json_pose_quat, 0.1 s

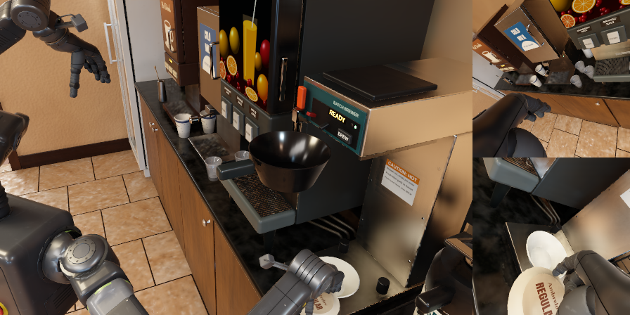R 237 -675 154, 5 -8 -100, 99 -10 5, 66, tips 17 -10 124, 15 97 125, 6 45 63, -10 43 56, -22 42 51. L 298 -45 583, 0 0 -100, -100 0 0, 96, tips 15 12 123, 21 -106 124, 4 -106 125, -13 -107 122, -28 -104 102. Camera -403 -716 887, 81 32 -49, 37 -93 0
{"right": {"position": [0.237, -0.675, 0.154], "rotation": [0.047, 0.742, 0.669, -0.012], "gripper": 0.066, "thumb": [0.017, -0.010, 0.124], "index": [0.015, 0.097, 0.125], "middle": [0.006, 0.045, 0.063], "ring": [-0.010, 0.043, 0.056], "little": [-0.022, 0.042, 0.051]}, "left": {"position": [0.298, -0.045, 0.583], "rotation": [0.001, -0.707, 0.707, 0.000], "gripper": 0.096, "thumb": [0.015, 0.012, 0.123], "index": [0.021, -0.106, 0.124], "middle": [0.004, -0.106, 0.125], "ring": [-0.013, -0.107, 0.122], "little": [-0.028, -0.104, 0.102]}}

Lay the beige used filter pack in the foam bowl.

{"right": {"position": [0.294, -0.676, 0.147], "rotation": [0.035, 0.751, 0.660, -0.017], "gripper": 0.050, "thumb": [0.017, 0.001, 0.126], "index": [0.015, 0.086, 0.127], "ring": [-0.011, 0.043, 0.056], "little": [-0.021, 0.041, 0.051]}}
